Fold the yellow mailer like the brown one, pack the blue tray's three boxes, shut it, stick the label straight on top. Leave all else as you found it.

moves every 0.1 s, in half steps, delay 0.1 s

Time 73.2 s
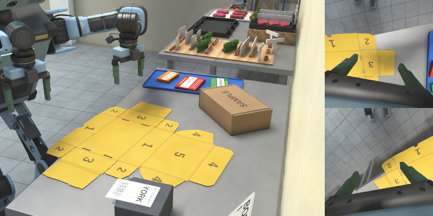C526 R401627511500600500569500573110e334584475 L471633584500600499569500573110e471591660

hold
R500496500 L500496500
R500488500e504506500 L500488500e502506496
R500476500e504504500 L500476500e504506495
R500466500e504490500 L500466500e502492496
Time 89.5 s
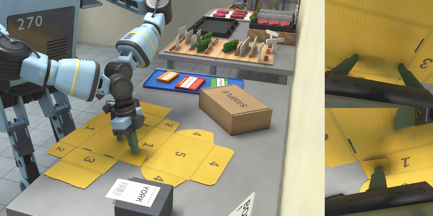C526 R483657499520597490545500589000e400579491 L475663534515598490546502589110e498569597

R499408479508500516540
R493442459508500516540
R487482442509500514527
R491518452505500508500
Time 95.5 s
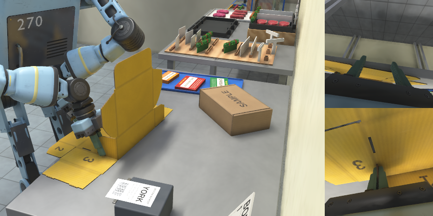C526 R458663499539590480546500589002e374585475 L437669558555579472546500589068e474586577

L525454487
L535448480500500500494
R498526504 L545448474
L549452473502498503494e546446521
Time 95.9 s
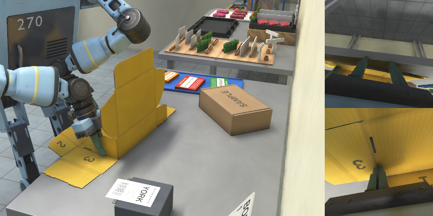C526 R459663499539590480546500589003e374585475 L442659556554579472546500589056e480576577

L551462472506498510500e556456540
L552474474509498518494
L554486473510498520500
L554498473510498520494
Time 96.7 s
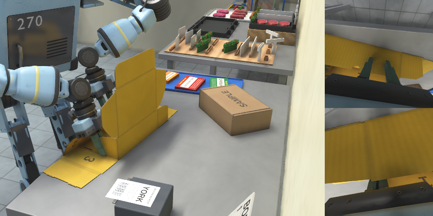C526 R459663499538590479546500589003e374585475 L460653547535592482546500589032e496563591

L452506552493498478500
L469524562496498479494
L501528577501498487500
L530524588507498496494
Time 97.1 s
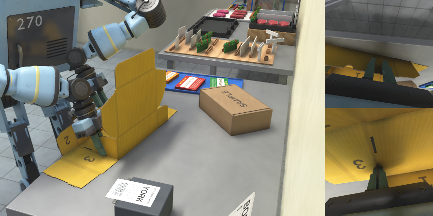C526 R459663499539590480546500589003e375585476 L451655559548585479545497589020e491572587

L544522593511498498500
L543520586509498499495
L526512552506498498500
L508504516503498501497
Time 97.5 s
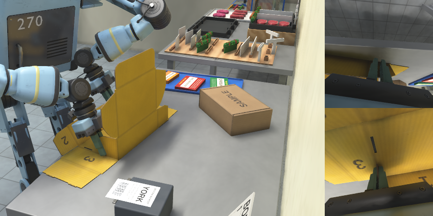C526 R459663499539590479546500589002e374585475 L460659578550585485543490590008e497572596

hold
hold
L503502498
hold
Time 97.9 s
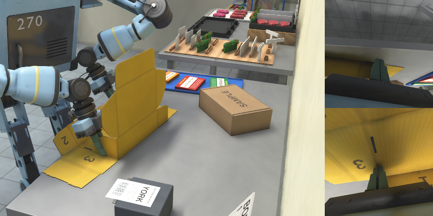C526 R459663499539590480546500589002e374585475 L460659579550585485543490590000e497572597

L527498490498504497500
L568492476491508489500
L579484457491508494500e535466551
L560480438497506507500e537476569
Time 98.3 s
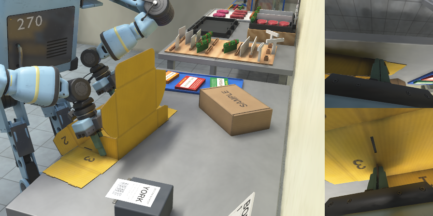C526 R459663499539590480546500589002e374585475 L467659577553583481545491589000e500569599

L530482424499504517500e522476543
L499488413499502522500e503478498
L470500415501502521500e488494465
L449512426505502518500e475510449
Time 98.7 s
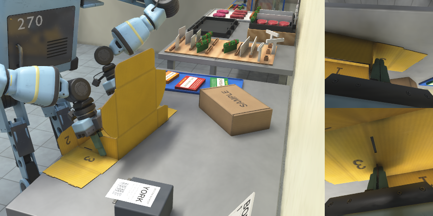C526 R459663499539590480546500589002e374585475 L473655559542588478549498587000e503564604

L440522450507500515500e472520449
L441526478506500513500
L456524495
L480512498502500503500
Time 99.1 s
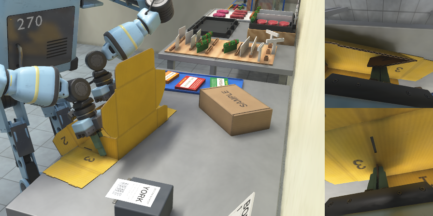C526 R459663499539590480546500589002e374585475 L460659551533593482549500587000e498569596

L518492505499500498500
L559470519495500492500
L588466530493500493540
L592484534494502502540e547472600
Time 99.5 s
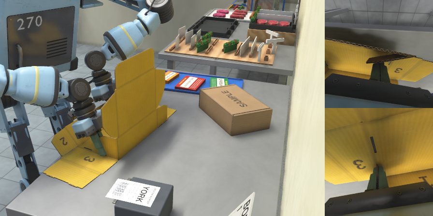C526 R459663499539590480546500589002e374585475 L467655553536591479550500587001e503563604

L590500538495502510540e544492626
L591504539494502513540e533504638
L589504543491502513540e519510642
L588504549486504509540e506508641
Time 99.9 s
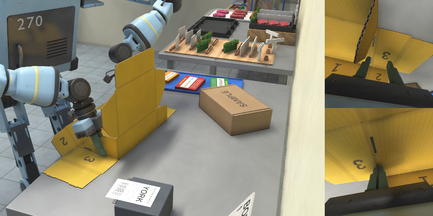C526 R459663499539590480546500589002e374585475 L487654562530592474551508586059e510563632

L584506551483504506540e493508635
L583508552482502505530e484506624
L585506541483502503500
L590506519488502503500
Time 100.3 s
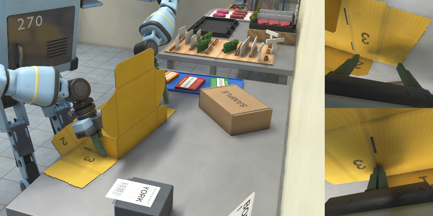C526 R459663499539590480546500589002e374585475 L504655572526589463552519583109e508564654

L578502481
L544504446498500501500
L495504447502500499500
L437506478505500497500
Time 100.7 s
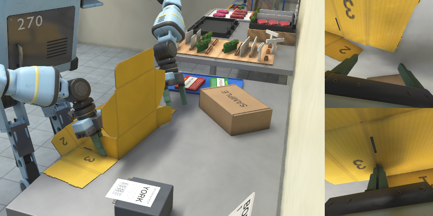C526 R459663499539590480546500589002e374585475 L519655569524587458552525581110e509563653

L413502498512498493500
L410498488520496487500e506516435
L421498460524494485500e506514390
L438498435524494485500
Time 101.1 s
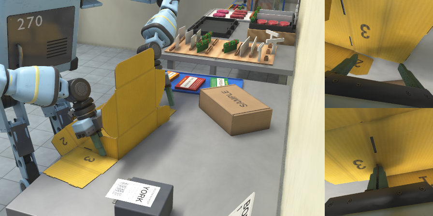C526 R459663499539590480546500589002e374585475 L501655566531590468552512585110e509567640

L464500416520494490500
L492502405
L507502422
L507502462
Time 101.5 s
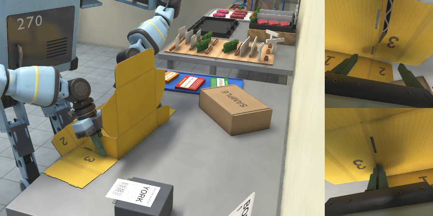C526 R459663499539590480546500589002e374585476 L495655548537591479549500587110e506569617

L496502479
L483502466
L466500472
L446496508501500502500
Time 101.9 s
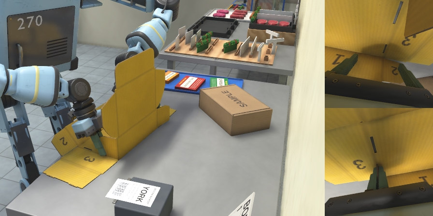C526 R459663499539590480546500589002e374585475 L493655542537591479549500587110e505570613

L435496543502500503500
L439500560503500505500
L444504564
L445506563502500503500e503508517
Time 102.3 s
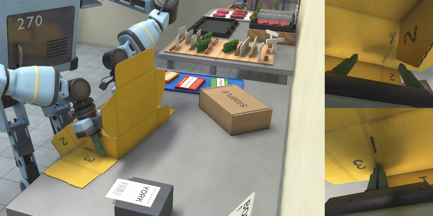C526 R459663499539590480546500589002e374585475 L478655550534592480549500587110e505573615

L460504549502500503500e503506512
L482502523
hold
hold
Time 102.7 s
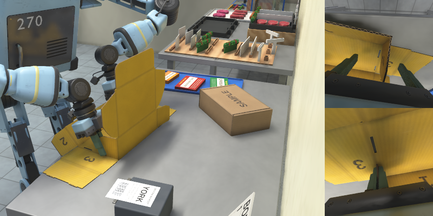C526 R459663499539590480546500589002e374585475 L471655559533592481549500587110e505574617

hold
hold
L505502497
hold
L505502497
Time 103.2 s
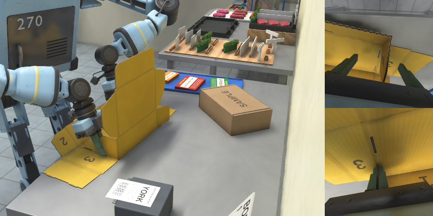C526 R459663499539590480546500589002e374585475 L471655559533593481549500587110e505573617

L502502496
hold
hold
L498522501501500502494
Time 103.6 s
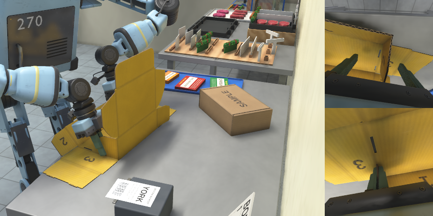C526 R459663499539590480546500589002e374585475 L472655558533593481549500587110e505573616

L499540498501498502500
L515530490500498500494
L530508481500500500494
L541502479499500498500
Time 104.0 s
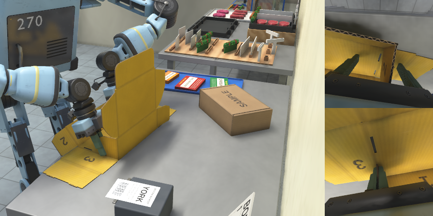C526 R459663499539590480546500589002e374585475 L474660557533593482549500587098e504576616

L544504477498500497494
L544508477498500497500
L540514477498500497494
L525520484
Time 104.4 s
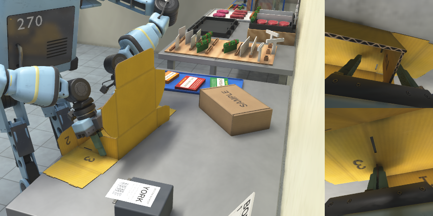C526 R459663499539590480546500589002e374585475 L483662552535592481548500587086e505575616

R498524504 L512526493499500498494
R499512503504498507500 L502522499
R501502502506498513500 L502522503502500499494
R501500502
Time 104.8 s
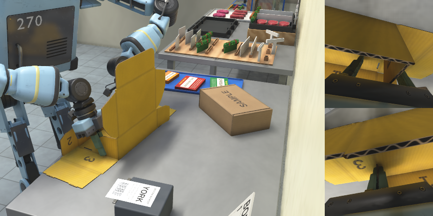C526 R458662499535592482546500589002e375584475 L484662550534592479549501587074e505575616

L504522507502498496494
R502504503501498502500
L503522508503498498494
hold
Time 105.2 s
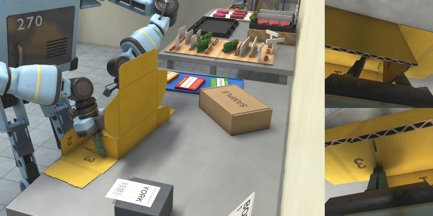C526 R458662499534593483545500589002e376584475 L484662550535591479549501587063e505575616

L503522508503500498494
hold
R501504502 L502522511503498498494
hold
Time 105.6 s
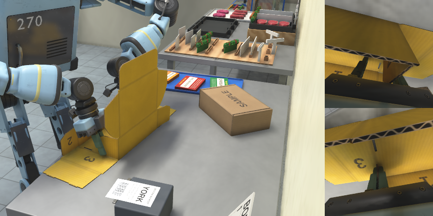C526 R458662499534593483545500589002e376584475 L484662550535591479549501587051e505575616

L502522511503498498494
hold
L502522511503500498494
hold
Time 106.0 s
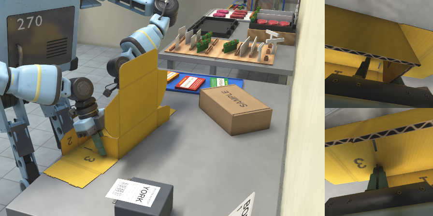C526 R458662499534593483545500589002e376584475 L484662550535591479549501587040e505575616

L502522511503498498494
hold
L502522511503500501494
hold
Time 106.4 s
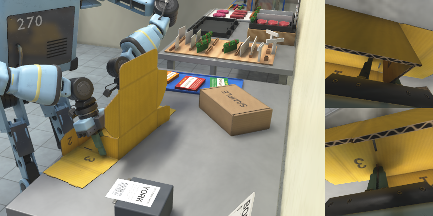C526 R458662499534593483545500589002e376584475 L484662550535591479549502587028e505575616

L502522511503498498494
hold
L502522511504500500494
hold
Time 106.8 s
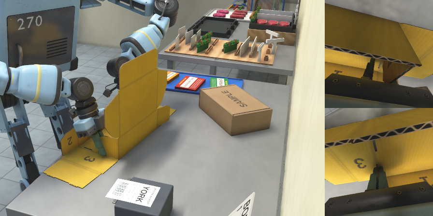C526 R459662499534593483545500589002e376584475 L484662550535591479549501587017e505575616

L500522512502498499494
hold
L499522510503500501496
hold
